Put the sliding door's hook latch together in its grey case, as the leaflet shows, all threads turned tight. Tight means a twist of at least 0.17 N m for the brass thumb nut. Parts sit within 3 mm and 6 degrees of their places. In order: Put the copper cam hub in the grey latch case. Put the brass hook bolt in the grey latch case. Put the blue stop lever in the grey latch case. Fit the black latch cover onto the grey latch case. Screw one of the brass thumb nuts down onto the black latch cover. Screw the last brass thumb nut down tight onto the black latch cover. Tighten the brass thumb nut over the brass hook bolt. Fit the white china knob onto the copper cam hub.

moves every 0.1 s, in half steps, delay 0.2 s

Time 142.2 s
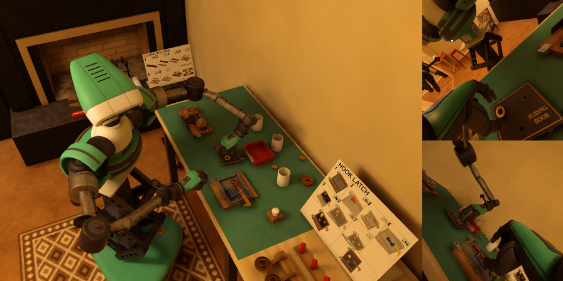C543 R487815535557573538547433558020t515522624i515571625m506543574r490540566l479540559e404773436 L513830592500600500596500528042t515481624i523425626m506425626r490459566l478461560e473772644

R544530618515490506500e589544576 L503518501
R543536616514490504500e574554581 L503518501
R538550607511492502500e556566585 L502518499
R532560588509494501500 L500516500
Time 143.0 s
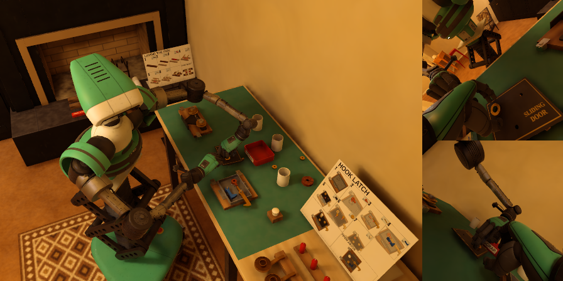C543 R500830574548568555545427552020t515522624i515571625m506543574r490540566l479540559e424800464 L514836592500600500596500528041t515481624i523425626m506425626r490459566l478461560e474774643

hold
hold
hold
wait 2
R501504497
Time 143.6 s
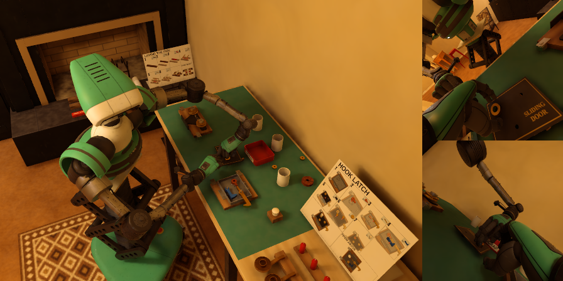C543 R500832574548568555545427552020t515522624i515571625m506543574r490540566l479540559e424802464 L514836592500600500596500528041t515481624i523425626m506425626r490459566l478461560e474774643

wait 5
L499506498
L497510499
L498514501
L500514500
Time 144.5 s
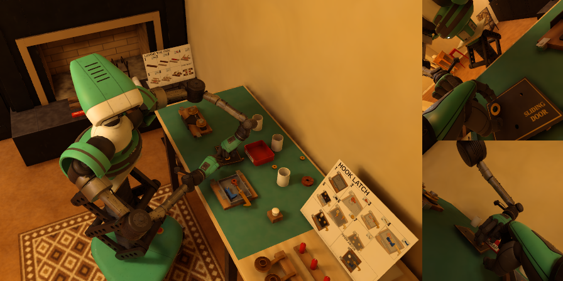C543 R500832573548568555545427552020t515522624i515571625m506543574r490540566l479540559e423802464 L514836592500600500596500528041t515481624i523425626m506425626r490459566l478461560e474774643

L500514500
L500514500
L500502500
hold
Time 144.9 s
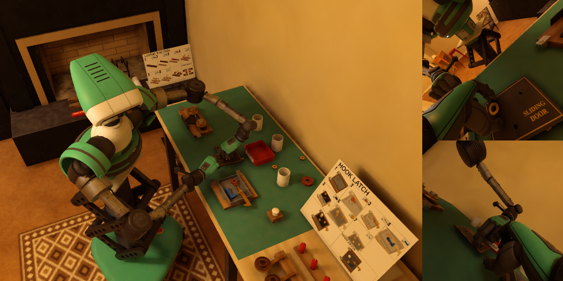C543 R500832573548568555545427552020t515522624i515571625m506543574r490540566l479540559e423802464 L513838592500600500596500528041t515481624i523425626m506425625r490459566l478461560e474775642

hold
hold
Lt500501500
hold
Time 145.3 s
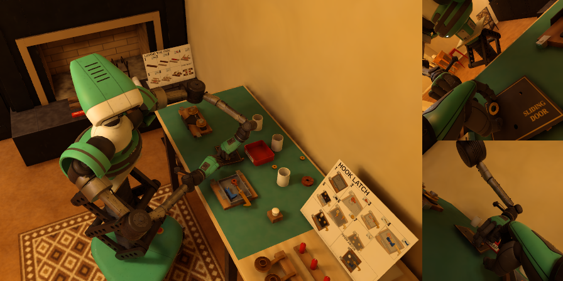C543 R500832573548568555545427552020t515522624i515571625m506543574r490540566l479540559e423802464 L513838592500600500596500528041t515481624i523425626m506425626r490459566l478461560e474775642

Lt500499500i500503500m500502500
Lt500495500i500506500m500506500
Li500506500
Li500506500m500506500
Lt500496500i500506500m500506500
Lt500496500i500507500m500506500
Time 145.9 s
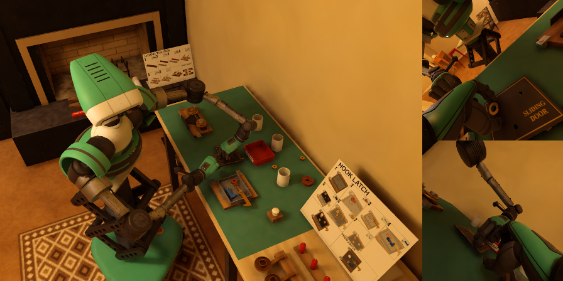C543 R500832573548568555545427552020t515522624i515571625m506543574r490540566l479540559e423802464 L513838592500600500596500528032t515478624i523431626m506430626r490459566l478461560e474775642

Lt500496500i500507500m500506500
Lt500496500i500502499m500500499
Li500503499m500502499
Lt501485496i499508497m500507497r500500498l501499498
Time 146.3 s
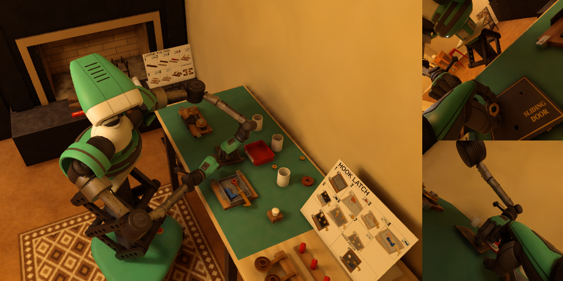C543 R500832573548568555545427552020t515522624i515571625m506543574r490540566l479540559e423802464 L513838592500600500596500528023t515475625i524437626m506436626r490459566l478461560e474775642

Lt502475492i498514496m499514495r500500497
Lt503470488i498516494m499516493l501499497
Lt502477492i498512496m499512495r500500497
Lt502480494i498509497m500510496r500500497l501500498
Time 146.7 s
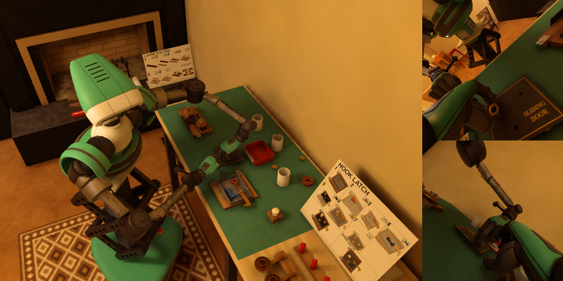C543 R500832573548568555545427552020t515522624i515571625m506543574r490540566l479540559e423802464 L514838592500600500596500528018t515472624i524440625m506437625r490459563l479460557e474775642

Lm500511496l500500498
Lr500500497l500500498
hold
Lr500499497l500499498
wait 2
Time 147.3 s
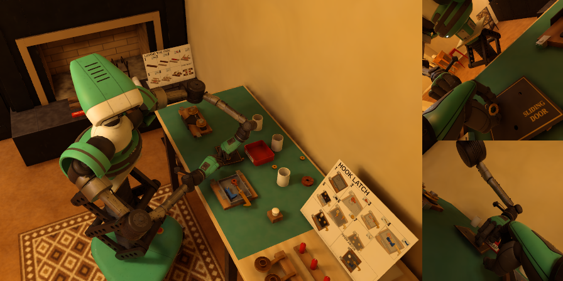C543 R500832573548568555545427552020t515522624i515571625m506543574r490540566l479540559e423802464 L513838592500600500596500528019t515472624i524440625m506437625r490460559l479460554e474775642

L500504500t501480493r500499498l500499498
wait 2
Lt501479493i498510497m500511495r499499499
L500502500
L502502499500494500500
L504502499500486500500t501480494i499509497
L509502495500474500500
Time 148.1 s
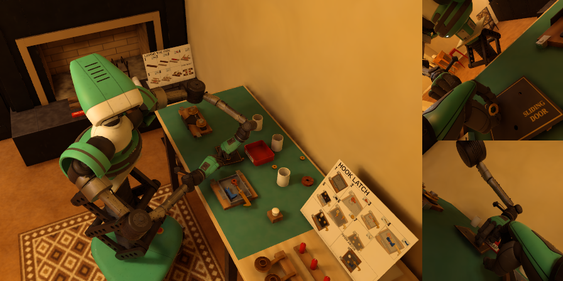C543 R500832573548568555545427552020t515522624i515571625m506543574r490540566l479540559e423802464 L513838592500600500596500528019t515472624i524440625m506437625r490458556l478458551e474775642

L510502492500466500500
L513502487500456500500
L514502485500448500500
L516502486499442498500t504477492i497509497m499513495
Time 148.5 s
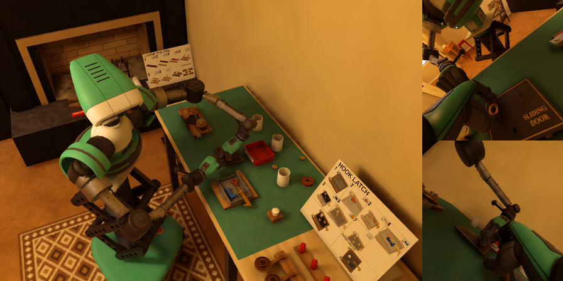C543 R500832574548568555545427552020t515522624i515571625m506543574r490540566l479540559e424802464 L515838591499600500587500550019t513472624i524441625m506436625r489457556l478458551e472775644

L516502490499442498500t506474490i497510496m499514494
L516502499500440500500t507471489i497512495m499516493
L517502507500440500500e474484536
L517502513500440500500e469480540
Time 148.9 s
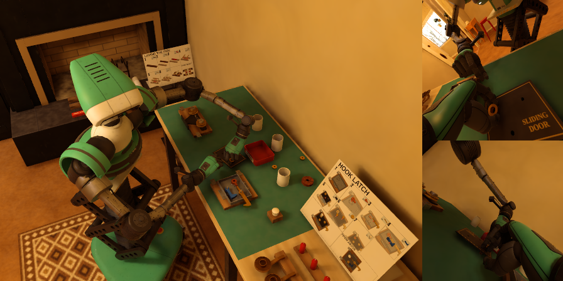C543 R500832573548568555545427552020t515522624i515571625m506543574r490540566l479540559e423802464 L519838589500600500560500580018t514471624i523441625m506436625r489457556l478458551e469776650

L516502516499440498500i498511496
L514502516500440500500
L513502519500442500500
L511502520500442500500
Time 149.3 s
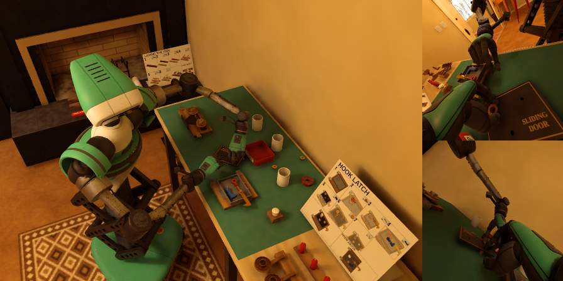C543 R500832573548568555545427552020t515522624i515571625m506543574r490540566l479540559e424802464 L522838592500600500522500597017t515471624i523442625m506436625r489457556l478458551e463773657

L509502520500440500500
L507502521500440500500
L503502522500440500500
L501502523502440499500
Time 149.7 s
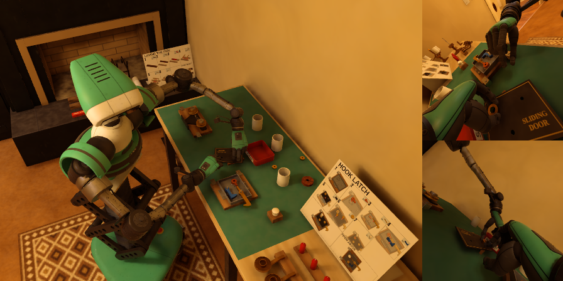C543 R500832573548568555545427552020t515522624i515571625m506543574r490540566l479540559e424802464 L524838596500600500482500598017t515471624i523441625m506436625r489457556l478458551e455771664

L499502523502440499500
L497502522500440500500
L494502521500440500500
L492502520501440502500
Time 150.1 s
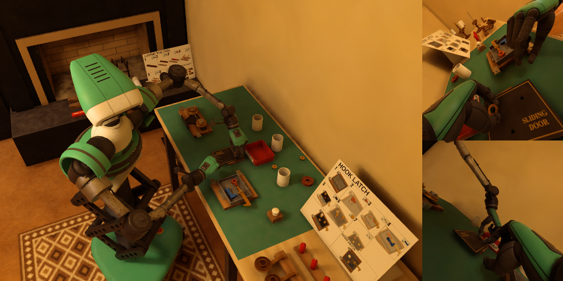C543 R500832573548568555545427552020t515522624i515571625m506543574r490540566l479540559e424802464 L524838600500600500444500583017t515471624i523441625m506436625r489457556l478458551e447768669

L490502520501440502500
L487502519500440500500
L487502517500440500500
L484502516501440502500
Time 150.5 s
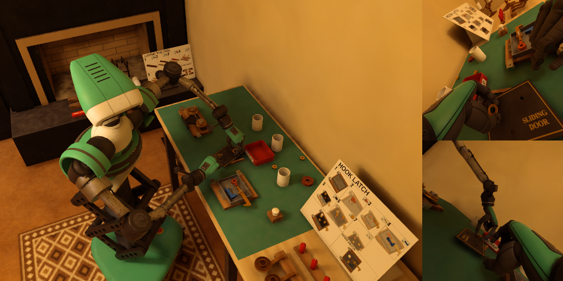C543 R500832573548568555545427552020t515522624i515571625m506543574r490540566l479540559e424802464 L522838604500600500415500553017t515471624i523441625m506436625r489457556l478458551e442766672

L484502516501438502500
L484502514502438499500
L482502510502440499500
L481502506500440500500t503472489
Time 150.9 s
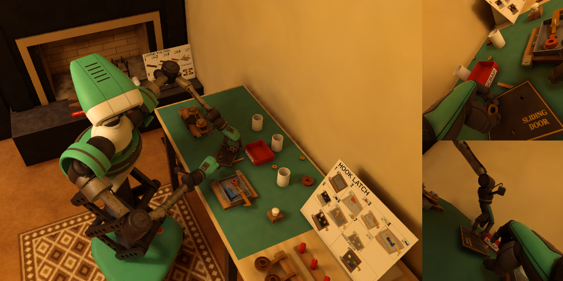C543 R500832573548568555545427552020t515522624i515571625m506543574r490540566l479540559e424802464 L519838608500600500401500514017t515471624i523441625m506436625r489457556l478458551e440766672

L479502507500442500500
L480502504500448500500
L484502501501454502500
L487502500501464502500
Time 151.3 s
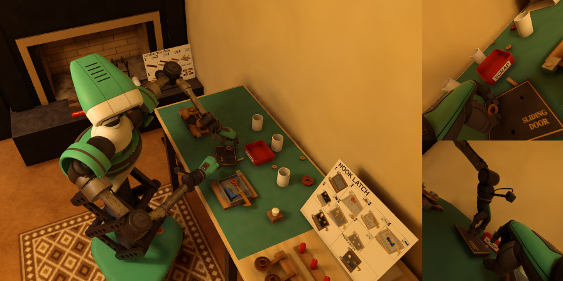C543 R500832573548568555545427552020t515522624i515571625m506543574r490540566l479540559e424802464 L516838609501600500402501479017t515471624i523442625m506436625r489457556l478458551e443767671

L491502499501474502500
L494502500500486500500
hold
hold
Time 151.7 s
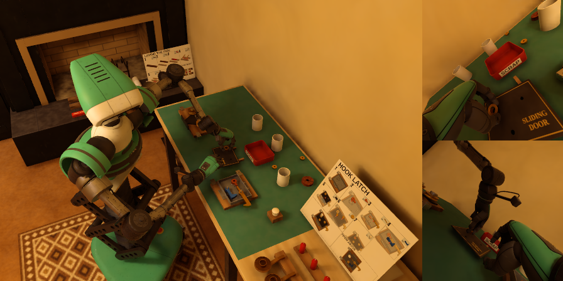C543 R500832573548568555545427552020t515522624i515571625m506543574r490540566l479540559e424802464 L513838609501600500410500457017t515471624i523442625m506436625r489457556l478458551e447769669

hold
hold
hold
hold
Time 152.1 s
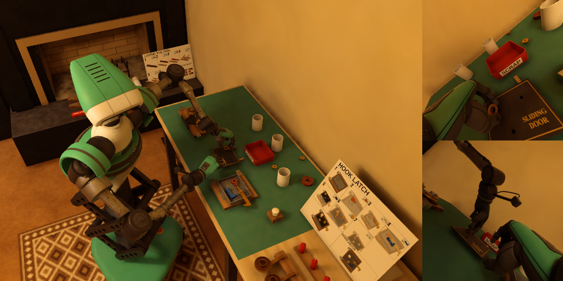C543 R500832573548568555545427552020t515522624i515571625m506543574r490540566l479540559e424802464 L513838609501600500410501457017t515471624i523442625m505436625r489457556l478458551e447769669

L500506500
L500508500
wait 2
L499506503501498502500
L497504505
R501504502 L495502510501496502500t501472489i498510496
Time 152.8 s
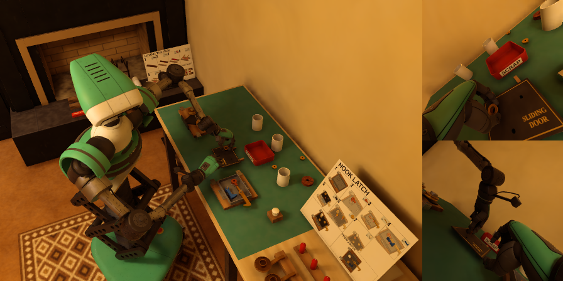C543 R500832573548568555545427552020t515522624i515571625m506543574r490540566l479540559e424802464 L513838609501600500410501457017t516471624i523442625m505436625r489457556l478458551e447769669

R502506506 L492502515500496500500
R501508510 L491504518500494500500
R501508515 L491504518498494501500
R500508519 L491502518498494501500
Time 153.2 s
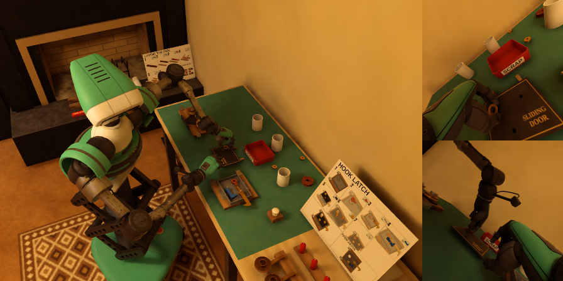C543 R501832574548568555545427552020t515522624i515571625m506543574r490540566l479540559e424802465 L512838611500600500411501455017t516471624i523441625m505436625r489457556l478458551e445768670

R501510523 L493502517500494500500
R502512525 L494504513
R503514527 L497504509500498500500
R502514525 L498504507496498499500
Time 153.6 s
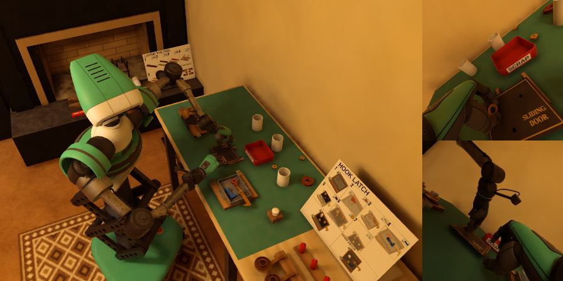C543 R501833577548568555545427552020t515522624i515571625m506543574r490540566l479540559e425803467 L511838614500600500413500451017t516471624i523441625m505436625r489457556l478458551e444767671

R503512527 L497504505491498499500
R504512524 L497504503488500496500
R504512524 L497506503487500494500
R502510518 L499506503490500495500
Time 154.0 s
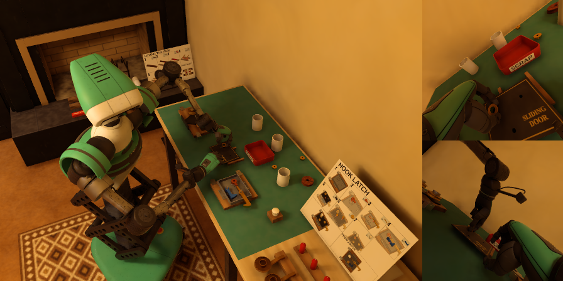C543 R501835582548568555545427552020t515522624i515571625m506543574r490540566l479540559e427804472 L510838615501600497413500450017t516471624i523441625m505436625r489457556l478458551e442766672

R501508516e508488506 L499504503491500497500e477498508
R504508511e507494508 L501504502493500498500
R503506509 Lt501472489m500517492
hold
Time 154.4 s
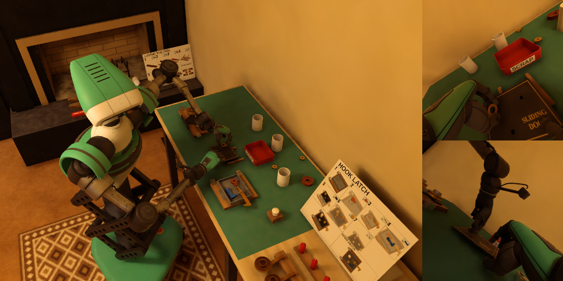C543 R502837587548568555545427552020t515522624i515571625m506543574r490540566l479540559e428806476 L510839616505599489413499450017t515471624i523441625m505436625r489457556l478458551e437765674

hold
hold
hold
hold
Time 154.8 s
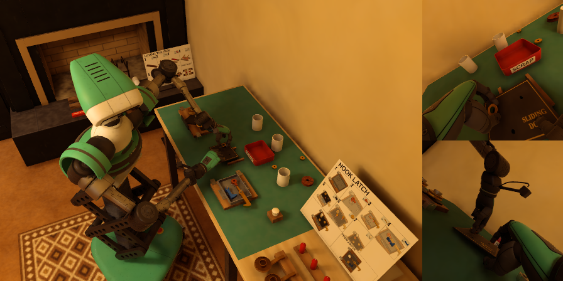C543 R502837588548568555545427552020t515522624i515571625m506543574r490540566l479540559e428806477 L510839616505599488413499450017t514471624i523441625m506436625r489457556l478458551e437765674

R505504503
R510504505
R515504506
R515504506
R515504506
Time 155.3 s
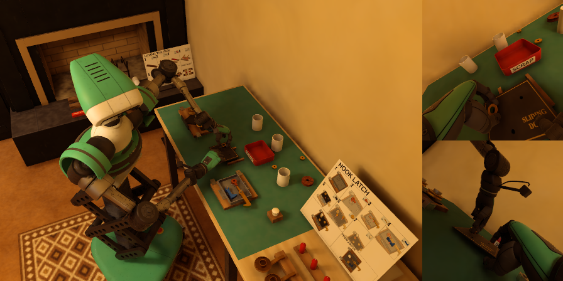C543 R503837588548568555545427552020t515522624i515571625m506543574r490540566l479540559e428806478 L510839616505599488413499450017t514471624i523441625m506436625r489457556l478458551e437765674

R510504505
R507504502
hold
R502502499 L500502500
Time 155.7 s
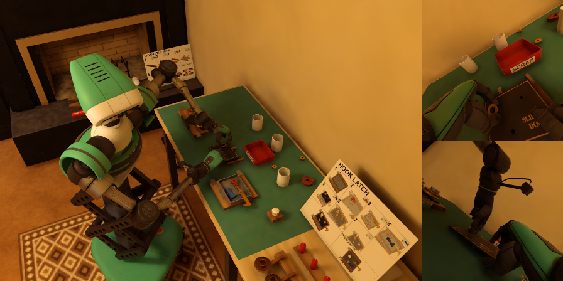C543 R505838589548568555545427552020t515522624i515571625m506543574r490540566l479540559e428807480 L510839616505599488413499450017t514471624i523441625m506436625r489457556l478458551e437765674

R502500499 L499500498
R502498499 L499494498503500501500
R500496500 L499490498505500503500
R499494498t500501500 L499486496507500502500
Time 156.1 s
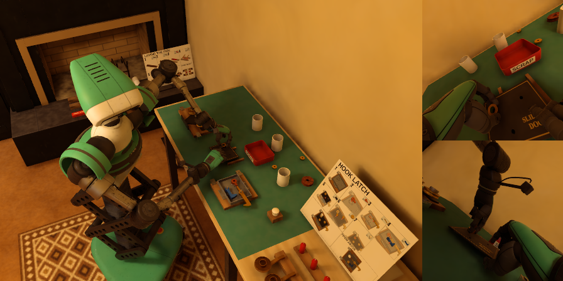C543 R506837589548568555545427552021t515521624i515571625m506543574r490540566l479540559e429807480 L510838616505599489413498450017t514471624i523441625m506436625r489457556l478458551e437765674

R499494498t500502500 L501486496507500502500
R499494498 L501484496507500502500
R499494498 L501484496508500504500
R499494498t500503500 L499486496
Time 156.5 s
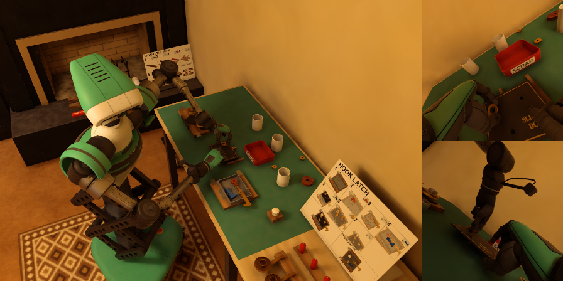C543 R505836589548568555545427552022t515521624i515571625m506543574r490540566l479540559e429805479 L510836615503600493413499450017t514471624i523441625m506436625r489457556l478458551e438765673

R499494498 L499488496505500503500
R500496500 L499490498
R500498500 L501494497504502501500
hold
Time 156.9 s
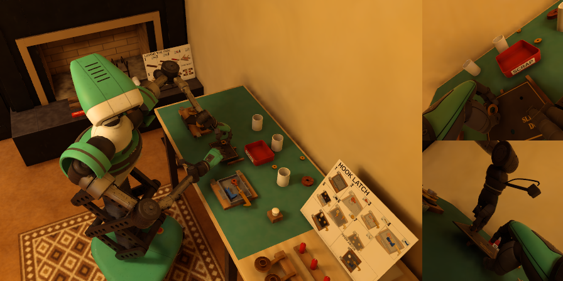C543 R505834589548568555545427552021t515522625i515571625m506543574r490540566l479540559e430803478 L510833615501600497413500450017t514471624i523441625m506436625r489457556l478458551e440766672

L499500498
Rt500503499
hold
hold
hold
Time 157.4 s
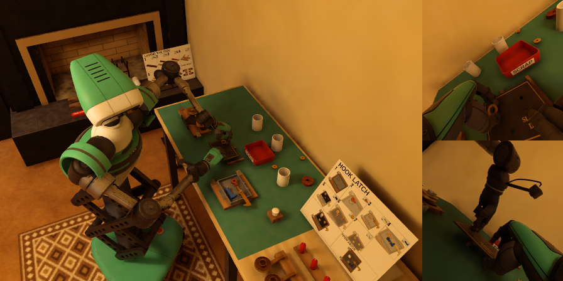C543 R505834589548568555545427552020t515522624i515571625m506543574r490540566l479540559e431803478 L510832615501600499413500451017t514471624i523441625m506436625r489457556l478458551e441766672

R501496496t500502500 L499494496
R499488492 L500486494
R502478487 L500476487
R500474481 L500470481
R502470468 L500468468499500498500
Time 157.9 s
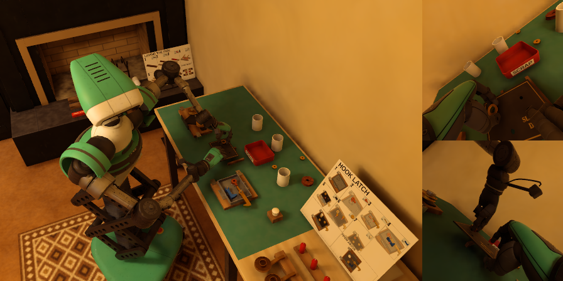C543 R505832588548568555545427552019t515523624i515571625m506543574r490540566l479540559e431800476 L510831614501600498413500451017t514471624i523441625m506436625r489457556l478458551e441766672

R502472455 L500472456t502472489i499509497m500518491
R502478442t500501500 L502478442499500498500
R502488436 L501486434499500496500
R502496432 L500494430
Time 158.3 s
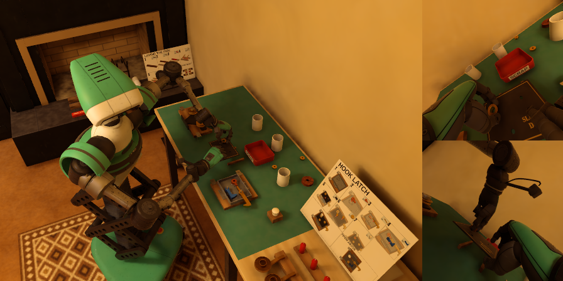C543 R505826581548568555545427552019t515523624i515571625m506543574r490540566l479540559e431795469 L510825607502600498413501451017t515471624i524441625m507436625r489457556l478458551e447767669

R504500429 L500498430499502496500
R504500429 L500500430
R502500430 L500500430497500499500
R502500430 L501498428497500499500e554504448
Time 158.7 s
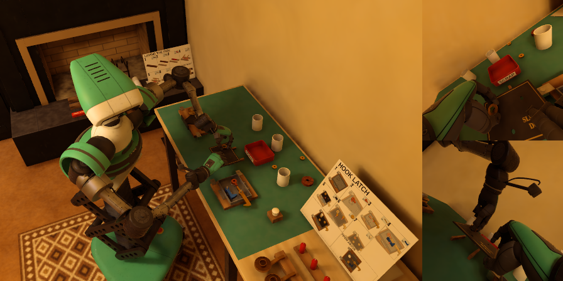C543 R506824567548568555545427552020t515522625i515571625m506543574r490540566l479540559e424796459 L510823593504600497413502451017t515471624i524441625m508436625r489457556l478458551e458770661

R502502430 L501498428
R504502429 L502498430
R504502429 L502500430
R506502430 L506500430
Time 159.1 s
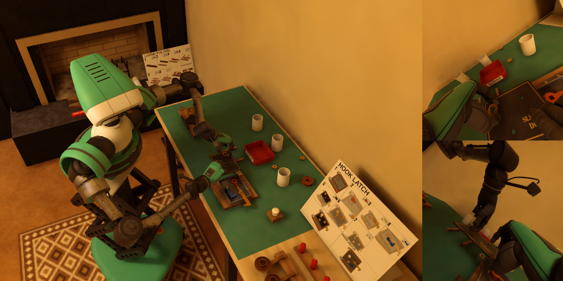C543 R506824553548568555545427552020t515522625i515571625m506543574r490540566l479540559e414801453 L511823579504600496413502451017t515471624i524441625m508436625r489457556l478458551e469772650

R508502430e470502479 L508500430
R512502430e477498482 L511500431
R517502431e482496485 L515500432
R519504439 L519500437
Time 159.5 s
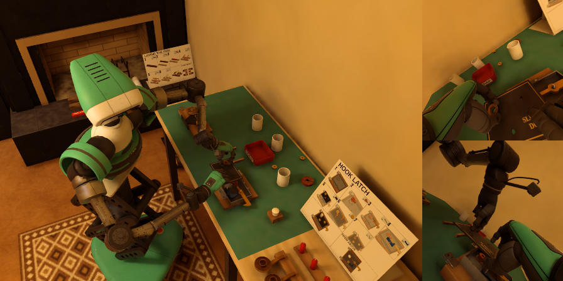C543 R507824539548568555545427552020t515522625i515571625m506543574r490540566l479540559e407804450 L512823565504600496413502451017t515471624i524442625m508436625r489457556l478458551e477775637

R521504442 L519502443t503472489
R518506454 L516504454
R513512464 L511510465e511494465
R508516480 L506514481
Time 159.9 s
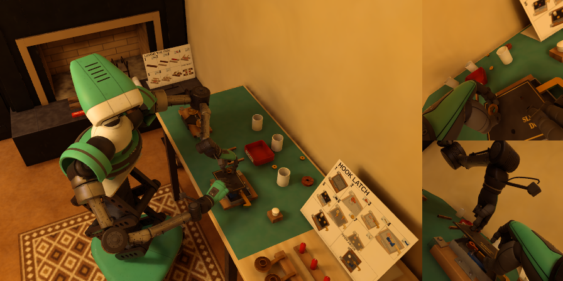C543 R511824526548568555545427552020t515522625i515571625m506543574r490540566l479540559e404806450 L516823552504600496413502451017t516471624i524441625m508436625r489457556l478458551e481776625

R503518491 L503516491
Rt500502499
L498504501
hold
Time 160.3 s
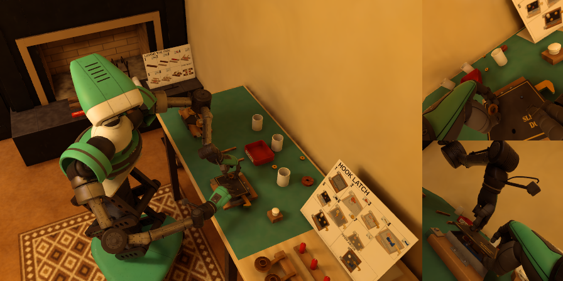C543 R513827522548568555545427552020t515522625i515571625m506543574r490540566l479540559e404807451 L517826548504600496413502451017t516471624i524441625m508436625r489457556l478458551e482776622

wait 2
R500502500
Rt500501500 L500500500
hold
R499500503
hold
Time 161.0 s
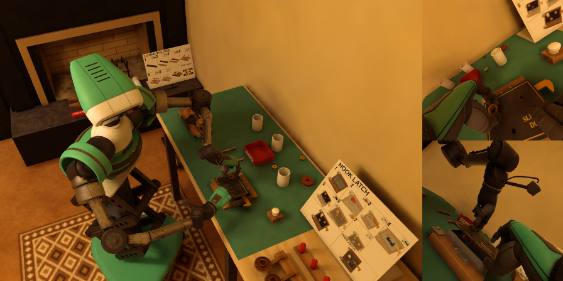C543 R513827523548568555545427552020t515522624i515571625m506543574r490540566l479540559e404807451 L517826548504600496413502451017t516471624i524441625m508436625r489457556l478458551e482776623

hold
hold
R499504498t501502501 L498504501
R499508498 L498506501
R500510500 L500508500
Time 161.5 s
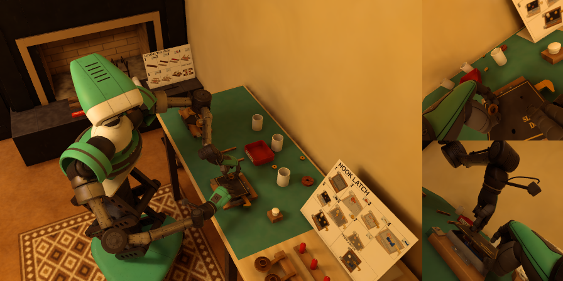C543 R513827523548568555545427552021t515522624i515571625m506543574r490540566l479540559e404807451 L517826548504600496413502451017t516471624i524441625m508436625r489457556l478458551e482776623

R500510500t500503500 L500508500
R498510501 L500510500
R498512501t500503499 L497510499
hold
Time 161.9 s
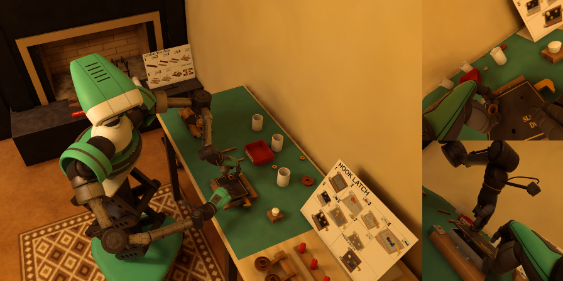C543 R513829523548568555545427552020t515522625i515571625m506543574r490540566l479540559e403808452 L517828548504600496413502451017t516471624i524441625m508436625r489457556l478458551e482777623

R500508500 L500506500
Rt500502499 L500504500
R500506500
R497506499t500499500
